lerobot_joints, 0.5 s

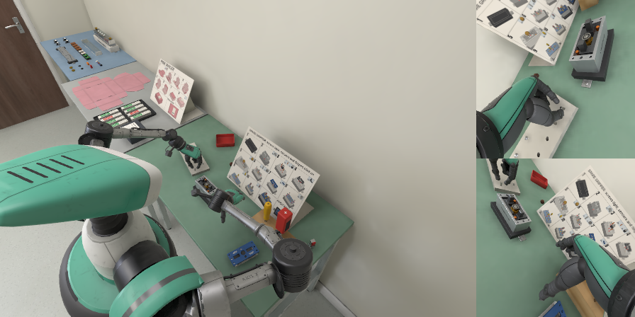R joints 87 23 -105 114 -139 63 -103, 395 71 134, 0 0 -100, 88 48 0, 96, tips 15 -12 123, 21 106 124, 4 106 125, -13 107 122, -28 104 102. L joints 73 75 -103 76 134 -39 -71, 459 444 46, 0 1 -100, -72 70 1, 5, tips 15 -32 125, 16 -61 126, 6 -43 74, -10 -40 66, -21 -39 60. Torso joints 370. Base. Camera 26 -442 1036, 45 55 -70, 77 -64 -1
{"right_j1.pos": 86.5, "right_j2.pos": 23.3, "right_j3.pos": -105.4, "right_j4.pos": 113.9, "right_j5.pos": -138.8, "right_j6.pos": 63.3, "right_j7.pos": -102.5, "right_grip.pos": 100, "right_thumb_x.pos": 14.9, "right_thumb_y.pos": -12.1, "right_thumb_z.pos": 123.1, "right_index_x.pos": 21.1, "right_index_y.pos": 105.7, "right_index_z.pos": 124.2, "right_middle_x.pos": 4.0, "right_middle_y.pos": 106.3, "right_middle_z.pos": 125.3, "right_ring_x.pos": -12.5, "right_ring_y.pos": 106.7, "right_ring_z.pos": 121.6, "right_little_x.pos": -28.1, "right_little_y.pos": 104.4, "right_little_z.pos": 102.2, "left_j1.pos": 73.3, "left_j2.pos": 75.4, "left_j3.pos": -102.6, "left_j4.pos": 75.9, "left_j5.pos": 133.7, "left_j6.pos": -39.0, "left_j7.pos": -71.5, "left_grip.pos": 5, "left_thumb_x.pos": 15.2, "left_thumb_y.pos": -32.2, "left_thumb_z.pos": 124.9, "left_index_x.pos": 15.8, "left_index_y.pos": -61.2, "left_index_z.pos": 125.6, "left_middle_x.pos": 6.4, "left_middle_y.pos": -43.5, "left_middle_z.pos": 74.3, "left_ring_x.pos": -9.9, "left_ring_y.pos": -40.1, "left_ring_z.pos": 66.1, "left_little_x.pos": -21.4, "left_little_y.pos": -39.3, "left_little_z.pos": 59.7, "t1.pos": 369.7, "forward.pos": 0.0, "left.pos": 0.0, "turn_left.pos": 0.0}

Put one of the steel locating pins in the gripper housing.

{"right_j1.pos": 86.5, "right_j2.pos": 23.3, "right_j3.pos": -105.4, "right_j4.pos": 113.9, "right_j5.pos": -138.8, "right_j6.pos": 63.3, "right_j7.pos": -102.5, "right_grip.pos": 100, "right_thumb_x.pos": 14.9, "right_thumb_y.pos": -12.0, "right_thumb_z.pos": 123.1, "right_index_x.pos": 21.1, "right_index_y.pos": 105.6, "right_index_z.pos": 124.3, "right_middle_x.pos": 3.9, "right_middle_y.pos": 106.3, "right_middle_z.pos": 125.3, "right_ring_x.pos": -12.6, "right_ring_y.pos": 106.7, "right_ring_z.pos": 121.6, "right_little_x.pos": -28.2, "right_little_y.pos": 104.3, "right_little_z.pos": 102.2, "left_j1.pos": 71.1, "left_j2.pos": 74.0, "left_j3.pos": -102.1, "left_j4.pos": 74.0, "left_j5.pos": 135.7, "left_j6.pos": -38.1, "left_j7.pos": -73.9, "left_grip.pos": 4, "left_thumb_x.pos": 15.3, "left_thumb_y.pos": -34.7, "left_thumb_z.pos": 124.9, "left_index_x.pos": 15.7, "left_index_y.pos": -59.8, "left_index_z.pos": 125.6, "left_middle_x.pos": 6.4, "left_middle_y.pos": -43.5, "left_middle_z.pos": 74.5, "left_ring_x.pos": -10.0, "left_ring_y.pos": -39.6, "left_ring_z.pos": 65.8, "left_little_x.pos": -21.0, "left_little_y.pos": -38.9, "left_little_z.pos": 59.5, "t1.pos": 369.7, "forward.pos": 0.0, "left.pos": 0.0, "turn_left.pos": 0.0}
